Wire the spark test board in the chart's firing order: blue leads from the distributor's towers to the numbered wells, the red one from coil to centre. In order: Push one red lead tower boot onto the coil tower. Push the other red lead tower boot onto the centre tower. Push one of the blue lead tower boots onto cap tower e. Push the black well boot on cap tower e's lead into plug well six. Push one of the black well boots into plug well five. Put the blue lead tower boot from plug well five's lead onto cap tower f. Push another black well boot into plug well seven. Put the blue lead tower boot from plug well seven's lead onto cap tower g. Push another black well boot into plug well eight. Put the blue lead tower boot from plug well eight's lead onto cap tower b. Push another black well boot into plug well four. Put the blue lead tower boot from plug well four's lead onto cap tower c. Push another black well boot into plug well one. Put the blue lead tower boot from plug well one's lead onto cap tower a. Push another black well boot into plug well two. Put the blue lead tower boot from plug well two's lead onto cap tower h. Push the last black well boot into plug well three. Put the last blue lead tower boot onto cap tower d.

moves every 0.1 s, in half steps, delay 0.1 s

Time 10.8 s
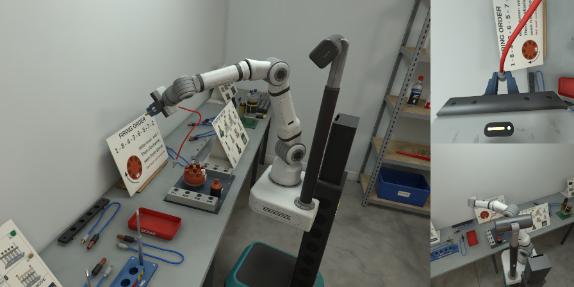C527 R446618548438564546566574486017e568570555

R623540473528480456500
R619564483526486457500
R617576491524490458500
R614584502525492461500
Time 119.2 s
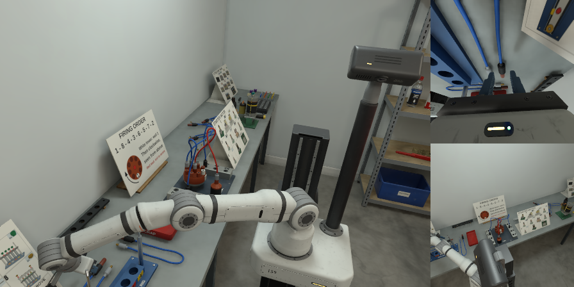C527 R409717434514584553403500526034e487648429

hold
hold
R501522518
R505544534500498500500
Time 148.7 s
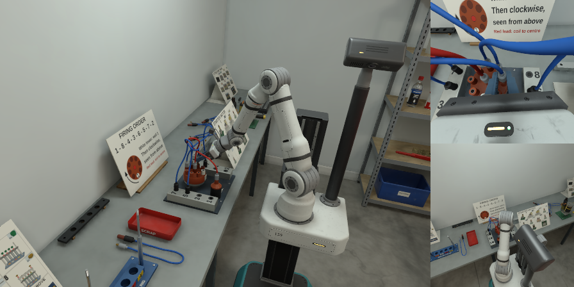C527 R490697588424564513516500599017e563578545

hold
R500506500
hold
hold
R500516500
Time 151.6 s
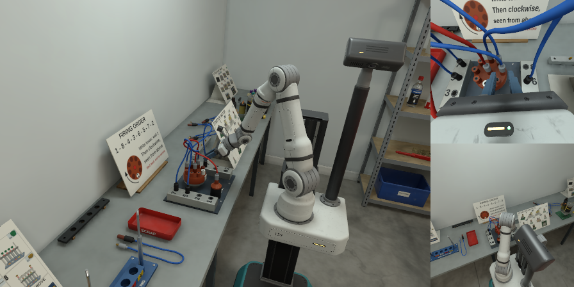C527 R503689586424564513516500599026e575571536

R552432472507490500508
R524426445518476499500
R496422416531460499500
R472428398540452498500
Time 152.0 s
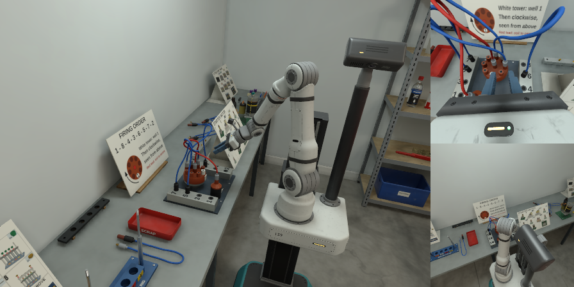C527 R511675578423563510505491599034e587565519

R464438395543448500500
R462450395543448500500
R462458398542446502500
R462466398542446502500
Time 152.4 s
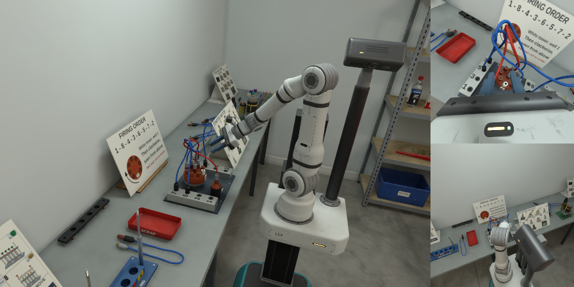C527 R504663557422562501471462588034e597564504

R462476401540446500500
R460486404540446500500
R459494408539444502500
R455504410537444501500
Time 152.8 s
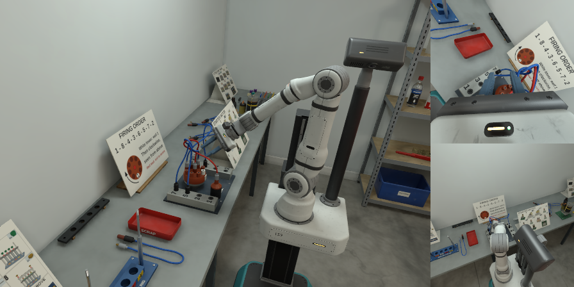C527 R496659537424564490443441557034e601564502

R452514411537444498500
R447526412537444498500
R444536412537444498500
R442548411538446496500
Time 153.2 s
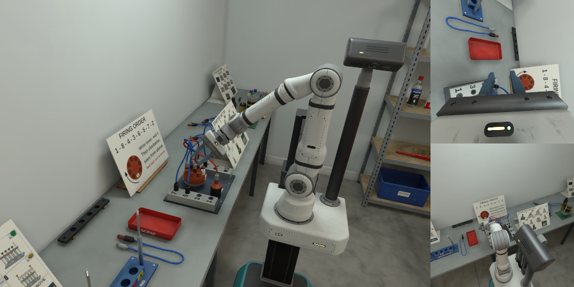C527 R486662519431569479428432514034e593564506

R442558411540446498500
R442568411540448498500
R444574412541448499500
R446580413544452498500
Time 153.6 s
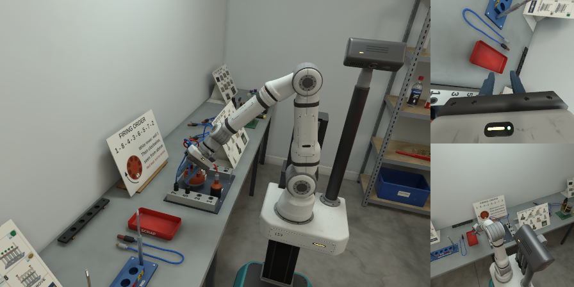C527 R474674501441577475430436468034e574566507

R447586417547454501500
R450586424551458506500
R453582434554464508500
R456572446554470511500
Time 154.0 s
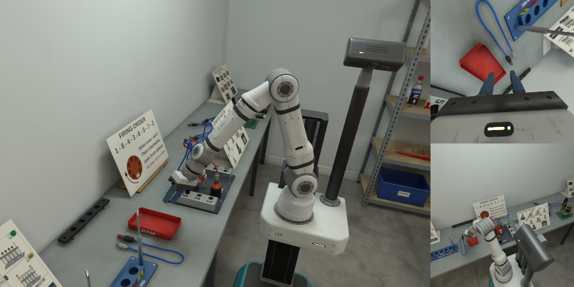C527 R464691485446583485448453429034e554573499

R456562456555474514500
R454550465554480518500
R452544471553484523500
R444546478546486522500
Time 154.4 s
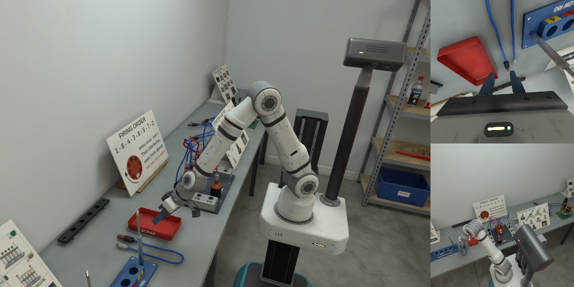C527 R455703476439579507465481408034e540583486

R435550486538488519500
R437552497525494514500
R445548506511498508500
R459540511
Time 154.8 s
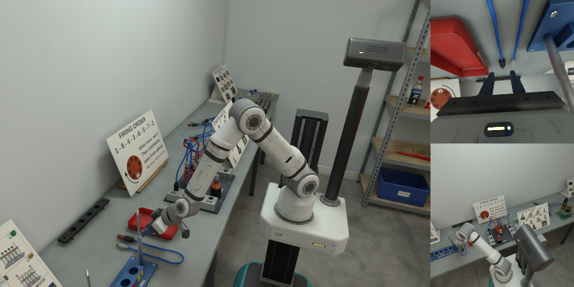C527 R442714474429568520473500404034e528595479

R469530511
R482516507
hold
hold
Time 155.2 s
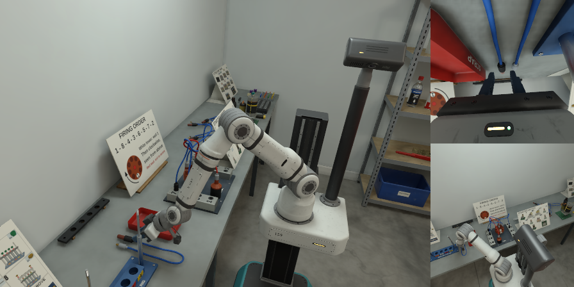C527 R437719475428567520473500404034e524599479

hold
R480520507500498500500
R460536512502498501500
R456542514
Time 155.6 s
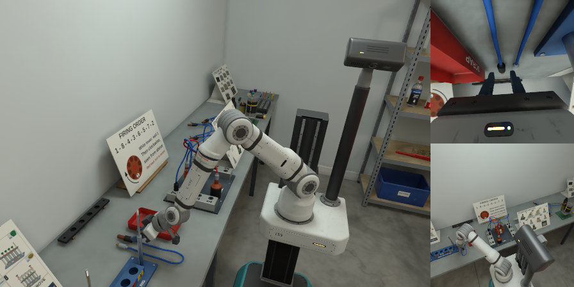C527 R433722477428567520474500404034e520603480

R466532509
R478520506
R484514505
hold
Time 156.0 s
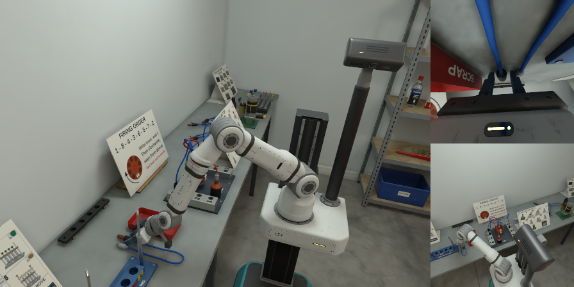C527 R427728478428566520474500404034e516609480

hold
R498502499500500500466
hold
hold
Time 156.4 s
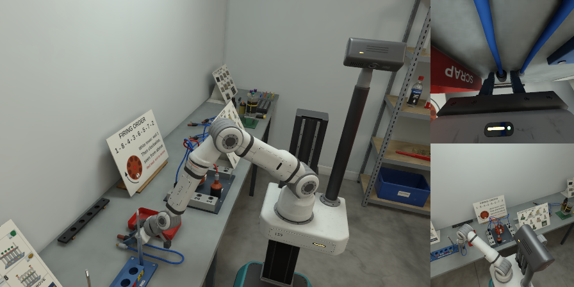C527 R427728478428566520473500404029e516609480

R498500499
hold
hold
hold
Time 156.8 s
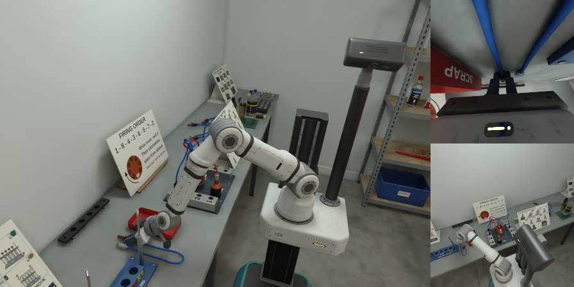C527 R427728478428566520473500404012e516609480

hold
R497478498491502498500
R496454495478504496500
R494440491462508491500
R497442485448510486500
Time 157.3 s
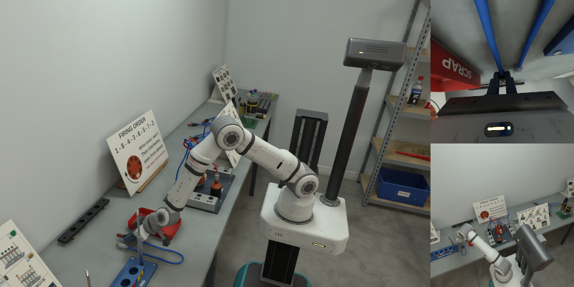C527 R427722478430569515472491405012e519603484

R499442482439514481500
R505436481435516476500
R509432484438514473500
R514430488442514471500
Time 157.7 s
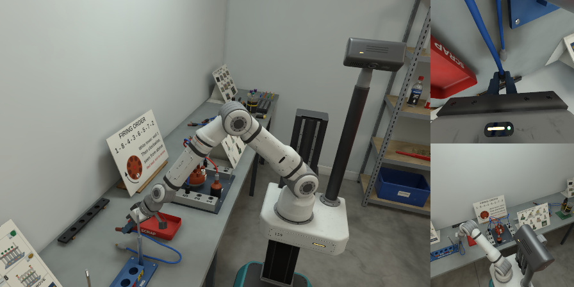C527 R427710474440579490459458419012e525594492

R519426492447514467500
R523420493449514464500
R525412497452512461500
R524406501454512458500
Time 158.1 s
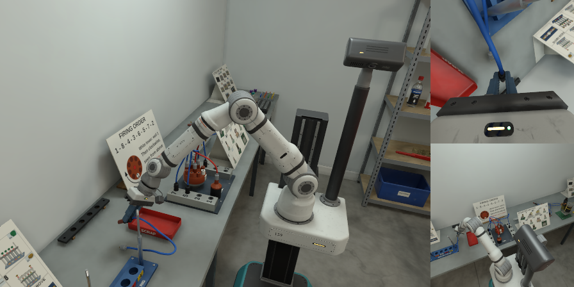C527 R431694472457583465440444443013e530588500

R518398506458510456500
R510394510462506454500
R501392518468502450500
R496396525473500449500
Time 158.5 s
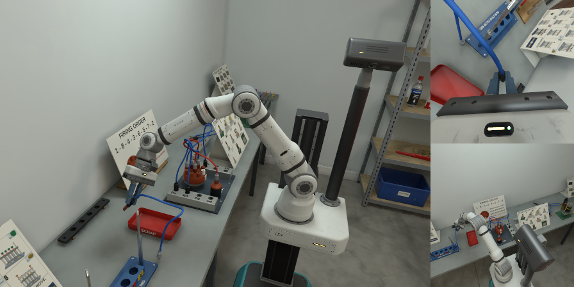C527 R434674474479580444420453462013e530588506

R501406531483498449500
R512416534492498448500
R523430535498498450500
R529444535500498457500
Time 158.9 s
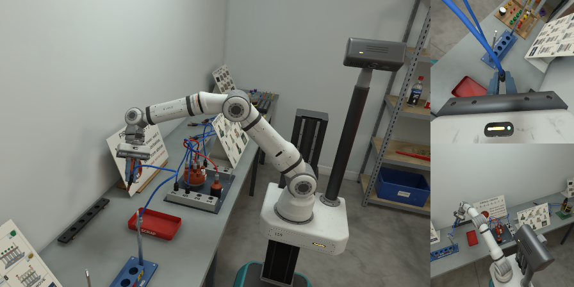C527 R436655481507577436408480466013e522596511

R525454527501498468500
R519462517503498480500
R510476507503500490500
hold
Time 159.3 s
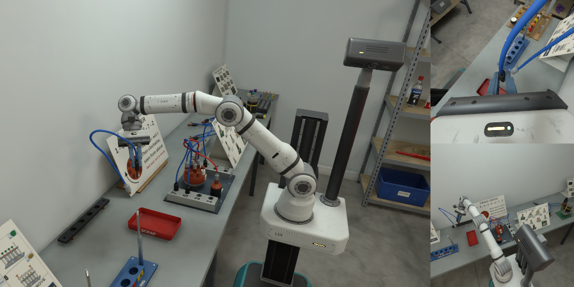C527 R440646486523575438406500465013e519599512

hold
R500500500
hold
hold
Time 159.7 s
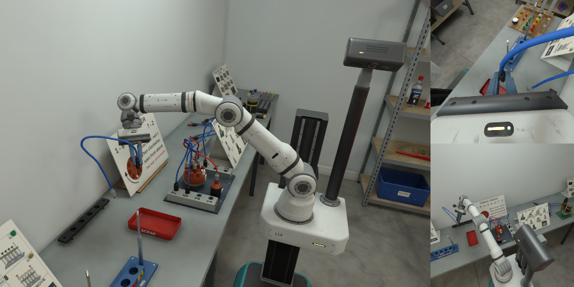C527 R440645486523575438406500465013e519599512

hold
hold
B499500500
B495500500
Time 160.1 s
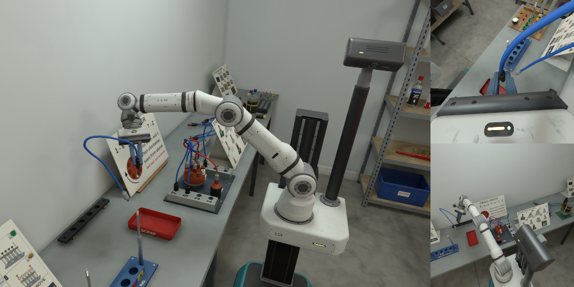C527 R440645486523575438406500465013e519599513

B488500500
B481500500
B475500500
B469500500
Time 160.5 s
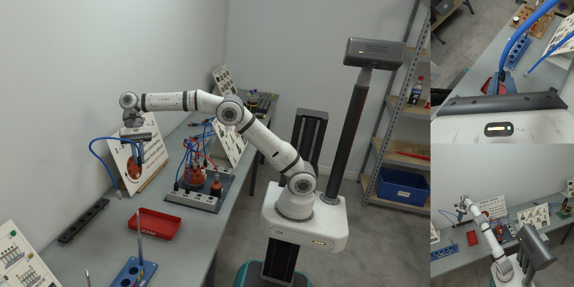C527 R442645491523575438406500465013e521599519

B463500500
B457500500
B453500500
B449500500
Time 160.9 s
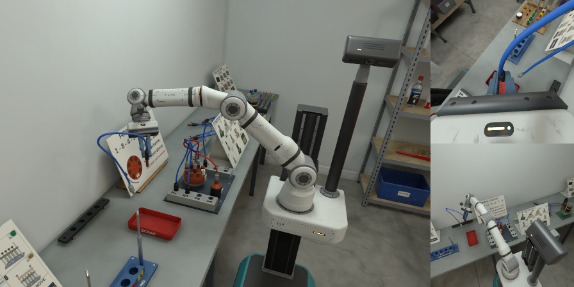C527 R447645506523575438406500465013e526599535

B445500500
B442500500
B440500499
B440500499
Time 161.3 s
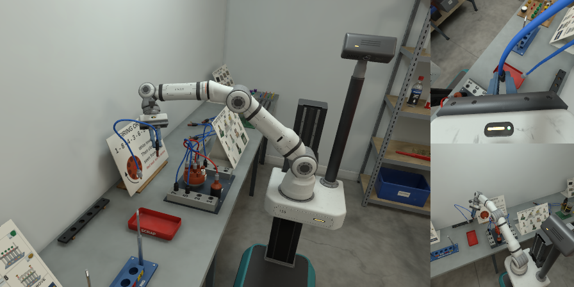C527 R453645528523575438406500465013e533599557

B439500499
B440500499
B441500499
B444500499
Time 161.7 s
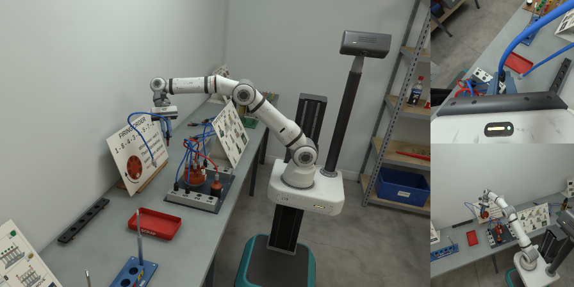C527 R460645551523575438406500465013e540599580

B447500499
B451500499
B455500499
B460500499
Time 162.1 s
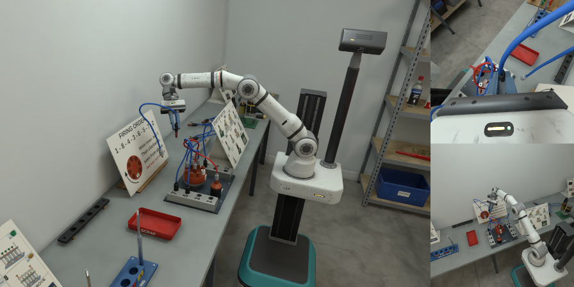C527 R467645571523575438406500465013e546599600

B466500499
B472500499
B478500499
B485500499
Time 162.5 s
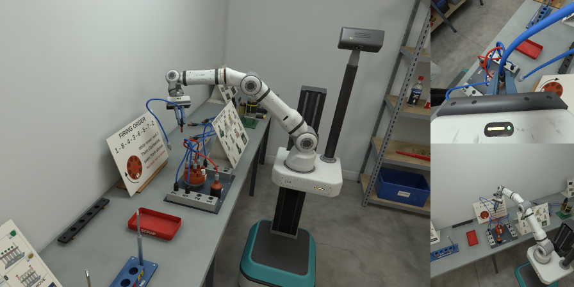C527 R471645584523575438406500465013e550599611

B492500499
hold
hold
hold
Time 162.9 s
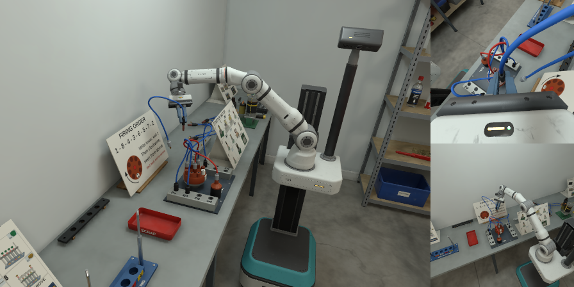C527 R471645587523575438406500465013e550599613

B500500500
hold
hold
hold
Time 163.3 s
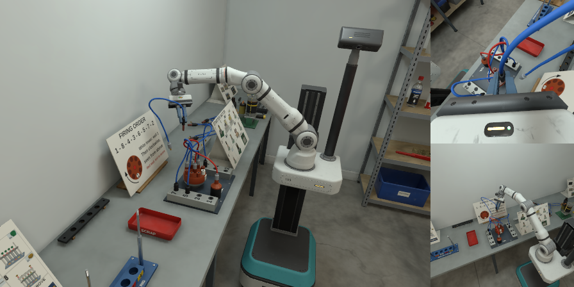C527 R471645587523575438406500465013e550599613

hold
hold
hold
hold
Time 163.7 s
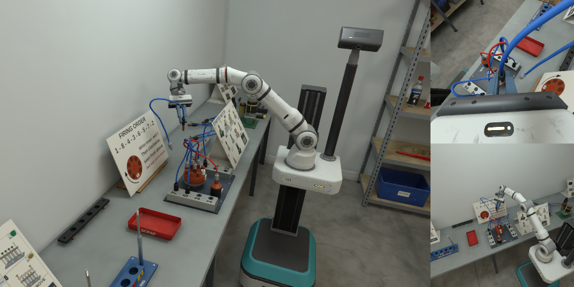C527 R471645587523575438406500465013e550599613

hold
R500498503
R503492520500508500500
R505488539502516501500
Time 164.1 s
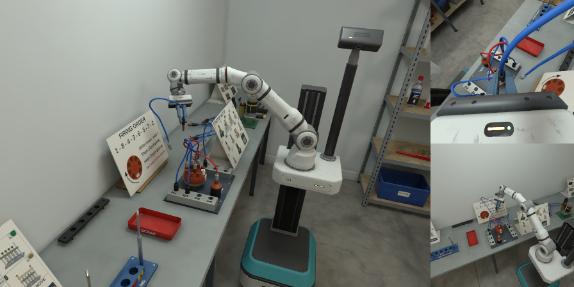C527 R471645587523575438406500465013e551599614

R510506563502524501500
R512538577503528500500
R508574579500522493500
R505596569498512489500
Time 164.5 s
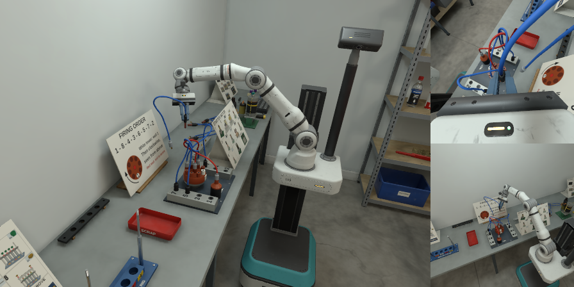C527 R473649600512575435402501482013e556594620

R499612554497502488500
R500616543494496488500
R506618535494490488500
R513618530494488491500
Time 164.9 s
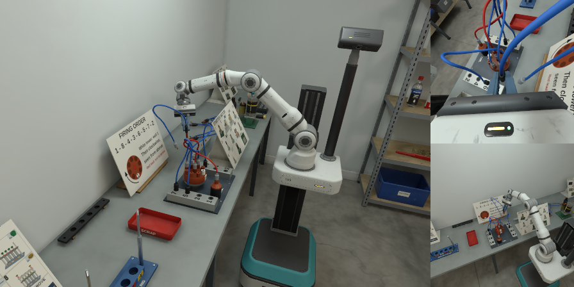C527 R474672611519572433402509483013e548605627

R521614521496488499500
R533604513500486507500
R542584502502484514500
R543564493505484516500
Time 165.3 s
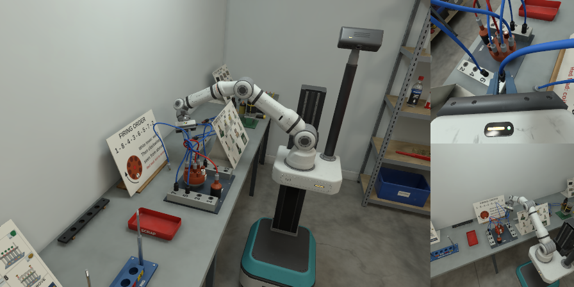C527 R479694615525570433404508473013e544611630

R537542488506488515500
R528526483504492511500
R515514487
R505504494
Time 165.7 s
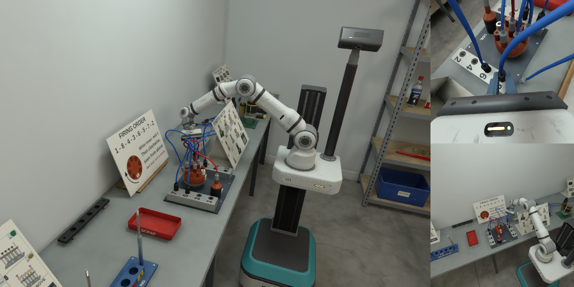C527 R486703612523574437406500466014e547607627

hold
hold
hold
hold
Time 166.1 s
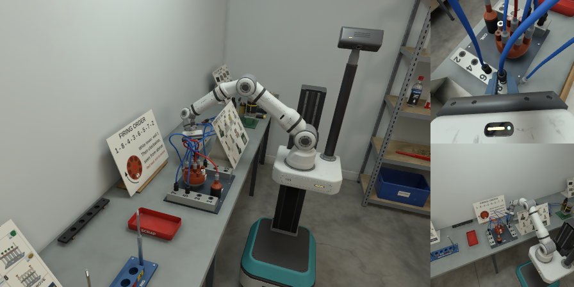C527 R486703612523574437406500466018e547607627

hold
hold
hold
hold
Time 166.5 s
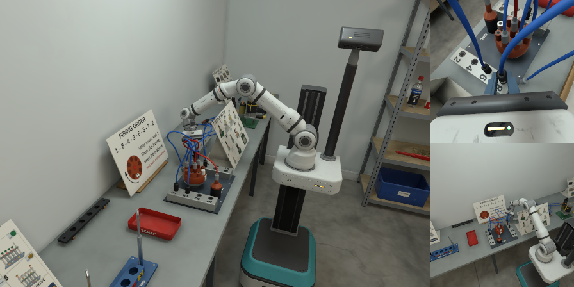C527 R486703612523574437406500466020e547607627

R500510497
R501520496498500499500
R501522496
R501516498
